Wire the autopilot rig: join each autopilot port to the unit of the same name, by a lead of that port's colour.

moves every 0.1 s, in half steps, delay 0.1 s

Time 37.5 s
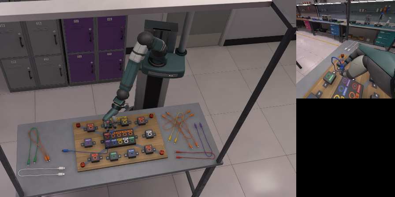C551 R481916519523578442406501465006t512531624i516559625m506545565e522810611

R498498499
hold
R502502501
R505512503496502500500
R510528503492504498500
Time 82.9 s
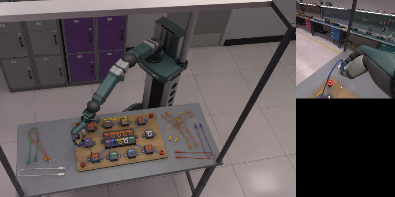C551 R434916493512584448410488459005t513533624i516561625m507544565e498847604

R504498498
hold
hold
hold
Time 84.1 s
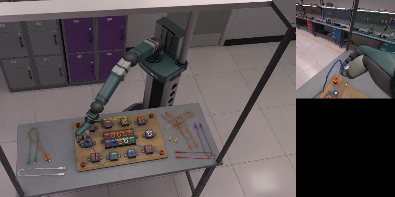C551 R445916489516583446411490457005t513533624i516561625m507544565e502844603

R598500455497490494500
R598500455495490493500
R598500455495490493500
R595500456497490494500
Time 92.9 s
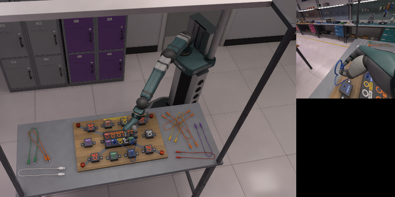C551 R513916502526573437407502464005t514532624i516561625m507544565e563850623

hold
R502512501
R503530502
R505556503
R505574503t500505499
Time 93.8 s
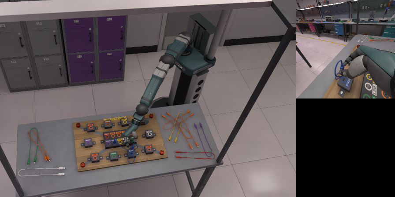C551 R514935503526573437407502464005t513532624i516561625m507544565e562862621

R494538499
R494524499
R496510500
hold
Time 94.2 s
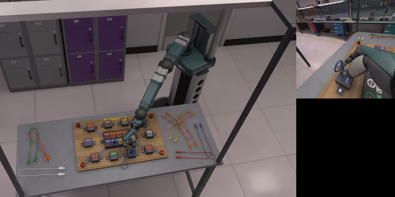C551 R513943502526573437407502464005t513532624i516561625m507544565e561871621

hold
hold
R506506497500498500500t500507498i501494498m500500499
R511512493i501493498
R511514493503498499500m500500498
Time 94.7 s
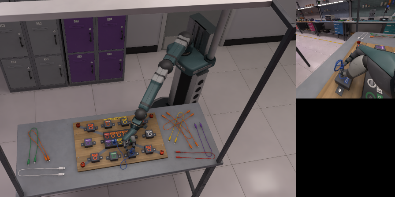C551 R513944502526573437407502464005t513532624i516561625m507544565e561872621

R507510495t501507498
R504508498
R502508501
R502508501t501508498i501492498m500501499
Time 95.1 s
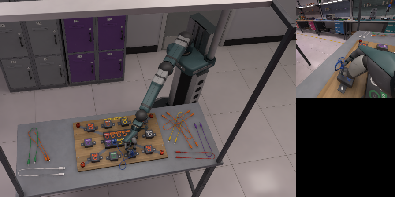C551 R515946501527574438407502463005t513533624i516560625m507544563e562876620

Rt501510497i502490497
Rt501511497i502489497
Rt501513496i502487495
R502506501500500500500t502517494i503483493
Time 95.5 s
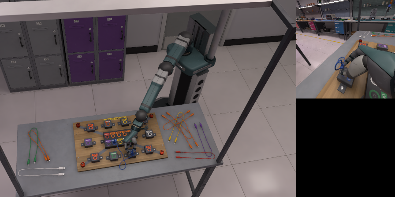C551 R515947501527573438407502463004t513533624i516561625m507545563e562876620

R501504505496502500500t502522492i503478491
R500502512489504498500
R500498516487506499500
R502496517487504499500t504523492
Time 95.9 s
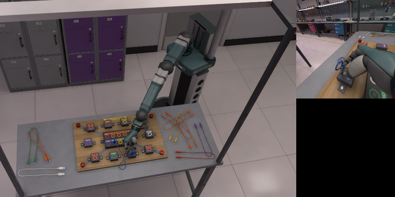C551 R515947502526571435407501464004t512534624i516560624m507545562e562873620

R501498510491502499500t504520493i504482493
R500502504t504513496i502489496
R500504500500500500500t503509497i501491497
R500504500i500491497
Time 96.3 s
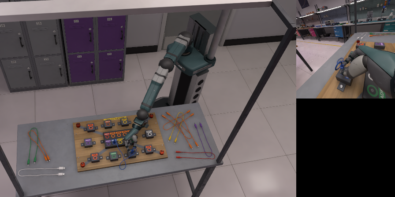C551 R515946504524567429406499467004t512534624i517560625m507545562e562869620

R500504500
R500506500
hold
R500506500t502511497i501490497
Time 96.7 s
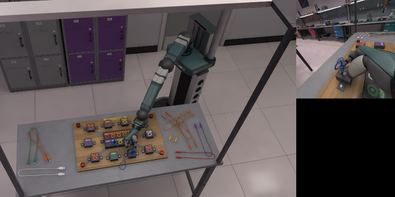C551 R515947504524567430406499467005t513533624i516560625m507545562e562870620

Rt503514496i502488496
Rt503517495i502485495
Rt503519494i503483494
Rt503521492i503481492
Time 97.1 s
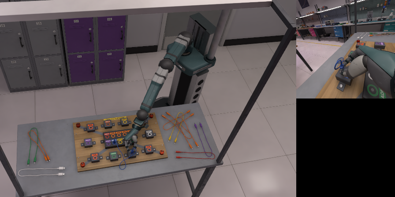C551 R515947504524567430406499467004t514533624i516560625m507545562e562870620

Rt503523491i503479491
R500502500
R500500500
R498500496t504523491
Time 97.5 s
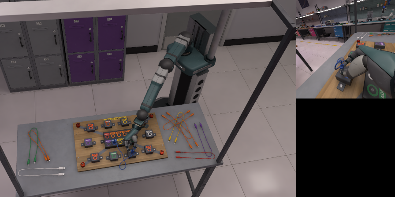C551 R515947504524567430406499467004t513533624i516559624m507545562e562870620

R496500495
R499502495t504520493i503482493
R502502497t504522492i504481492
R504502500t503523491i504479491
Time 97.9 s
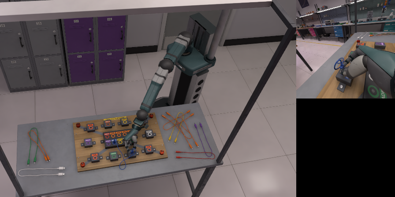C551 R515947503524567430406499466004t514533624i516559624m507545562e562871620

R505502503
R504500505
R503500506t505516495i500485494
R499500506t506509498i498492497
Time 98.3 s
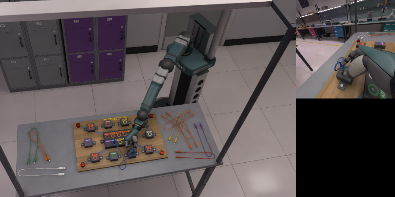C551 R516947504525567430406499466003t511534623i519559625m507545562e562869620

R495500504
R495502501t504511497i499490496
R494502499t503510497i501491497
R495502497t501510497i501491497
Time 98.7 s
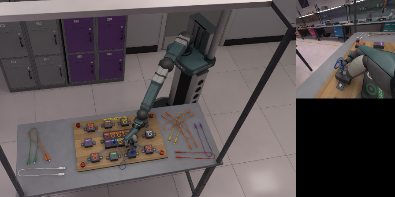C551 R515947505524567430406499467005t515533624i516560625m507545562e562868621

R496502495
R497500494
R500502493t500513496i502489496
R503502495t500515495i502486495
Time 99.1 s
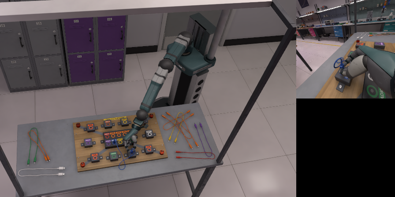C551 R514947504524567430406499467005t516533624i516560625m507545562e561870621

R504502498t500518494i503484494
R503502502t500520493i503482493
R501504505t501522492i504480492
Rt502523491i504478491
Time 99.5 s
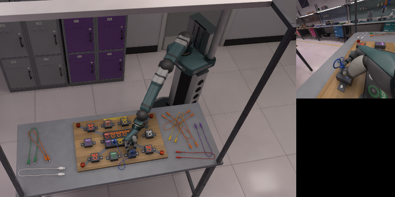C551 R515947503524567430406499466004t515534624i516560624m507545562e562870620

R499506502
hold
hold
hold
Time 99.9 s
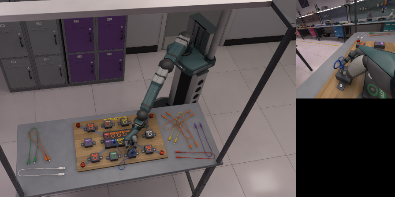C551 R515948504524567430406499467003t514534624i520559625m507545562e562870620

R496504500
hold
hold
hold
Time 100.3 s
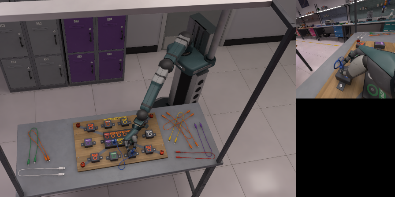C551 R515948504524567430406499467003t514534624i520559625m507545562e562870620

R497506498492504498500
R498506499486506496500t504522492
R498508499482506494500
R498508499482506494500
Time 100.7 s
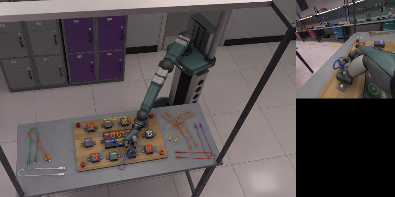C551 R515948504524563426405499469003t514534624i520559625m507545562e562870620

R497508501482506494500
R497506501482506494500
R497506501482506494500
R497506501483504497500
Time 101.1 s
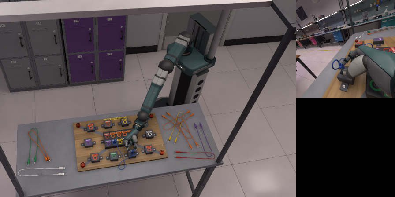C551 R515948504523553418404499473004t515534624i520559625m507545562e562872620

R497506501488502497500t504523491
R498504499
hold
R498502496500500500500
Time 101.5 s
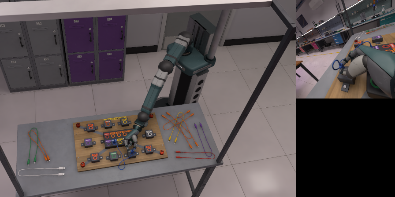C551 R515948504522545413403499475003t515534624i520559625m507545562e562874620

hold
R498504499t505523491
R497504501
R497504501
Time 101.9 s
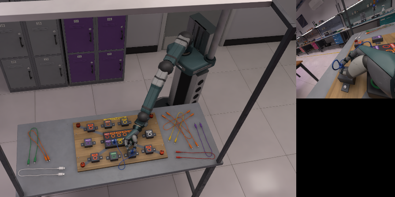C551 R515948504522545413403499475003t515534624i520559625m507545562e562874620

R497504498
R496506495
R499506495
R501508494
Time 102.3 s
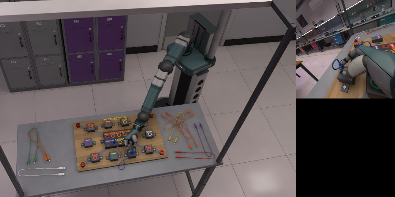C551 R515948504521545413403499476004t516534624i520559625m507545562e561874620

R504508498
R503508502
R500510500
hold
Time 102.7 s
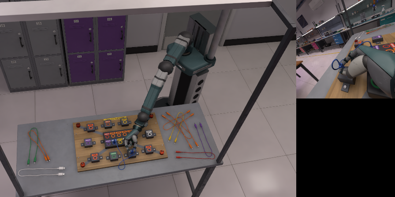C551 R515948504522545413403499475003t517534624i521560625m507545562e562874620

hold
R499510497494502499500
R499512497488502497500
R499510497497502498500
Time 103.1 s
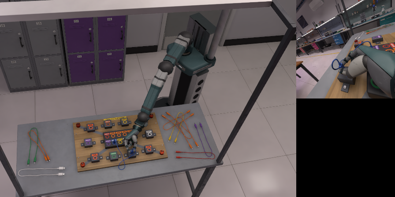C551 R515948504521543412403499476003t517534624i521560625m507545562e562875620

R498508496509498501500
R498506496517496503500
R499506497519496504500
R499506497519494504500t504522492i499478490
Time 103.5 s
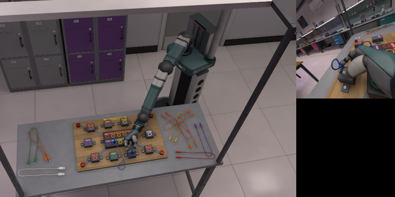C551 R514948504522546414403499475004t517534624i521560625m507545562e562875620

R500506496516496505500
R499508497504498500500
R501510498493502496500
R502512501487504495500
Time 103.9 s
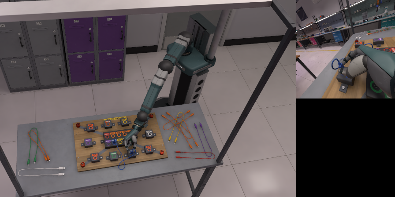C551 R514948503522553418404499473004t518534624i521560625m507545562e561873620

R502512501484504495500
R500512500483504497500
R501512498484504495500
R501510498490502497500
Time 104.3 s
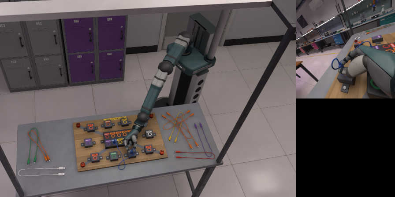C551 R514948504521543412403499476004t519534624i521560625m507545562e561876621

hold
hold
R502508501t502524491i499476489
Rt502525490i499476488
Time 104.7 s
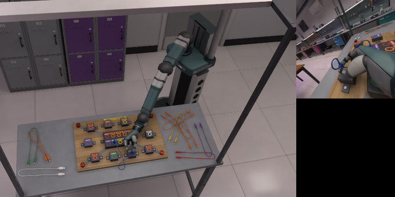C551 R514949504521539410403499477004t519534624i522560625m507545562e561877621

R501508498
R499504497i504478490
R500504496
R502504497
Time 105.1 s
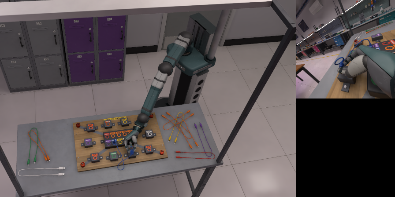C551 R515949504521539410403499477004t521533624i517559624m507545562e562878621

R504502500t499523491i498479490
R502502504t501524490i496477489
Rt504525490i498476489
R497504501i499476489
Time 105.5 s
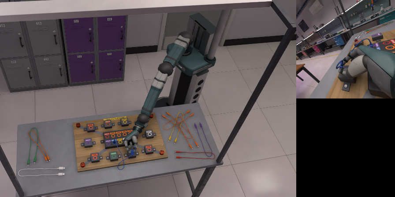C551 R515950503521539410403499477003t516534624i521559625m507545562e562878620

hold
Ri504478490
hold
Rt500525489i502477489
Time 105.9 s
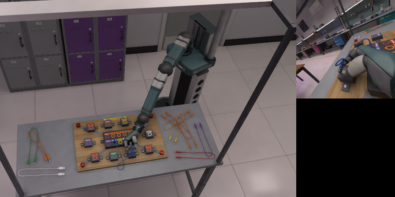C551 R515950503521539410403499477004t520534624i518560625m507545562e562878621

Rt500522492i498479491
Rt501518494i498482493
R500502500t502520492i501480491
Rt503523491i499477490
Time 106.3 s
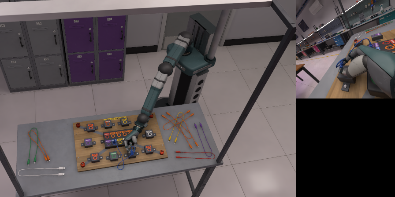C551 R515950504521539410403499477004t517534624i521560625m507545562e562878621

Rt502525490i501476489
hold
R500498500t501521492i504480492
R500490500t500518493i503483493
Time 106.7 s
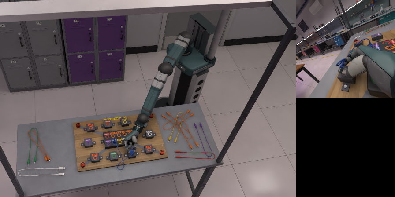C551 R515950503521539410403499477004t518534624i516560625m507545562e562878621

R500484500t499516494i502485494
R500480500t498510497i500490497
R497478498t499505499i501495499
R494480494
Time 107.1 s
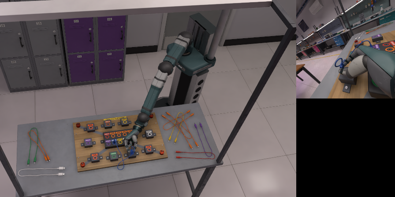C551 R515947503521539410403499477004t516534624i516560625m507545562e562875620

R492486493m500499501
R496492495t500505498
Ri500495498m500499502
Rt500505499
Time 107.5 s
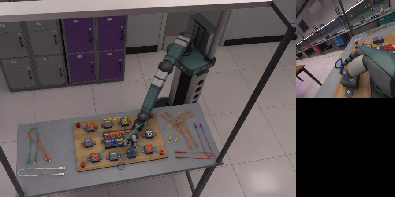C551 R514944502521539410403499477005t516533624i516561625m507545563e561874620

hold
R499498502505498503500
R498496499517494507500
R498494499525492512500
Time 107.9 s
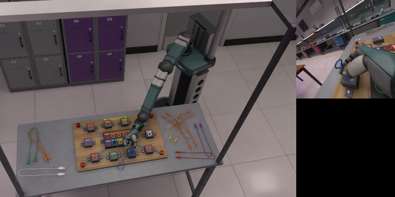C551 R514944502521541411403499477005t515532624i516561625m507544564e561873620

R498494499529490514500
R497496498530490513500
R497496498528488512500
R498496499528488512500
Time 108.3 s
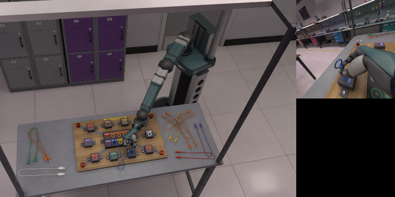C551 R513944502522559422405495470005t515533625i516561625m507544564e561870621

R498496496528486512500t499505499i501495499m500500501
R499496497520490509500
hold
R500498500
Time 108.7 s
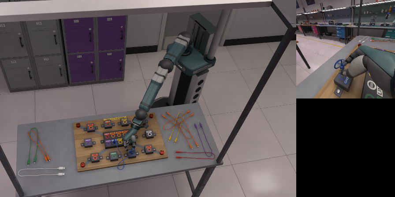C551 R513944502523574436408494460005t514533625i516561625m507544565e561870621

R500500500500500500500
hold
hold
R503504499500502496500t501507498i501493498m500500499
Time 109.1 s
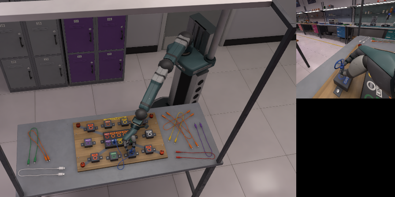C551 R513944502523574437409494460005t513533625i516561625m507544565e561870621

R507510495500506488500m500501499
R510514494502508485500t501508498i501492498m500501498
R509514493501506487500
R506512497501504491500
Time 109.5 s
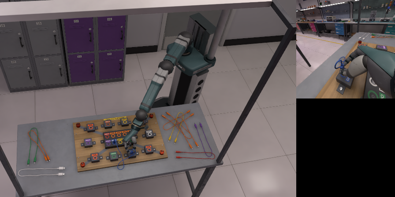C551 R515946501526573436407501463005t514533624i516561625m507545564e562873620

R503508499
R500508500
Rt501510497i501490497
Rt501512496i502488496
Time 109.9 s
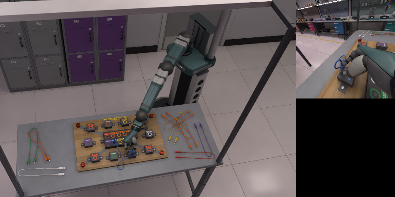C551 R515947501527572436406504465005t514533624i516561625m507545563e562876620

R502506501t501513496i502486495
Rt501515495i503484494
Rt501517494i503482493
R501504503497500501500t501518494i503481493
